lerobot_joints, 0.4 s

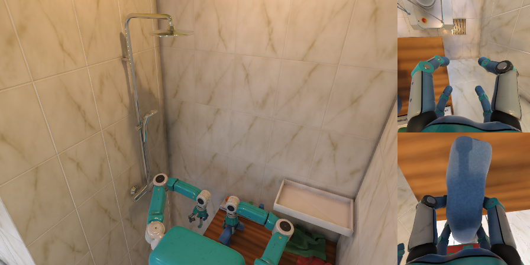R joints 94 33 -63 106 -85 98 58, 386 -34 105, 3 1 -100, -82 -57 -3, 39, tips 0 -31 123, 23 0 123, 0 22 124, -24 0 123. L joints 100 54 -70 126 -73 100 -132, 338 170 119, 1 20 -98, -70 70 14, 72, tips 0 43 123, 43 0 123, 0 -43 123, -42 0 123. Torso joints 330. Base. Camera -615 -357 1357, 77 42 -49, 47 -88 0
{"right_j1.pos": 94.3, "right_j2.pos": 32.7, "right_j3.pos": -63.2, "right_j4.pos": 106.3, "right_j5.pos": -85.0, "right_j6.pos": 98.2, "right_j7.pos": 58.4, "right_grip.pos": 31, "right_thumb_x.pos": 0.0, "right_thumb_y.pos": -31.0, "right_thumb_z.pos": 122.9, "right_index_x.pos": 23.2, "right_index_y.pos": 0.0, "right_index_z.pos": 122.6, "right_middle_x.pos": 0.0, "right_middle_y.pos": 21.8, "right_middle_z.pos": 123.5, "right_ring_x.pos": -24.1, "right_ring_y.pos": 0.0, "right_ring_z.pos": 123.2, "left_j1.pos": 99.8, "left_j2.pos": 53.8, "left_j3.pos": -70.2, "left_j4.pos": 126.0, "left_j5.pos": -73.1, "left_j6.pos": 100.5, "left_j7.pos": -132.0, "left_grip.pos": 57, "left_thumb_x.pos": 0.0, "left_thumb_y.pos": 42.9, "left_thumb_z.pos": 123.3, "left_index_x.pos": 42.7, "left_index_y.pos": 0.0, "left_index_z.pos": 123.3, "left_middle_x.pos": 0.0, "left_middle_y.pos": -42.7, "left_middle_z.pos": 123.0, "left_ring_x.pos": -42.5, "left_ring_y.pos": 0.0, "left_ring_z.pos": 122.7, "t1.pos": 329.5, "forward.pos": 0.0, "left.pos": 0.0, "turn_left.pos": 0.0}

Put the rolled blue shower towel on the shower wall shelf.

{"right_j1.pos": 96.8, "right_j2.pos": 35.6, "right_j3.pos": -61.2, "right_j4.pos": 108.0, "right_j5.pos": -82.0, "right_j6.pos": 99.9, "right_j7.pos": 61.1, "right_grip.pos": 31, "right_thumb_x.pos": 0.0, "right_thumb_y.pos": -30.8, "right_thumb_z.pos": 122.9, "right_index_x.pos": 23.0, "right_index_y.pos": 0.0, "right_index_z.pos": 122.5, "right_middle_x.pos": 0.0, "right_middle_y.pos": 21.1, "right_middle_z.pos": 123.4, "right_ring_x.pos": -22.4, "right_ring_y.pos": 0.0, "right_ring_z.pos": 122.6, "left_j1.pos": 99.6, "left_j2.pos": 53.8, "left_j3.pos": -70.3, "left_j4.pos": 126.0, "left_j5.pos": -73.4, "left_j6.pos": 100.4, "left_j7.pos": -132.0, "left_grip.pos": 57, "left_thumb_x.pos": 0.0, "left_thumb_y.pos": 42.6, "left_thumb_z.pos": 123.4, "left_index_x.pos": 43.4, "left_index_y.pos": 0.0, "left_index_z.pos": 123.3, "left_middle_x.pos": 0.0, "left_middle_y.pos": -43.0, "left_middle_z.pos": 123.0, "left_ring_x.pos": -42.8, "left_ring_y.pos": 0.0, "left_ring_z.pos": 122.7, "t1.pos": 331.0, "forward.pos": 0.0, "left.pos": 0.0, "turn_left.pos": 0.0}
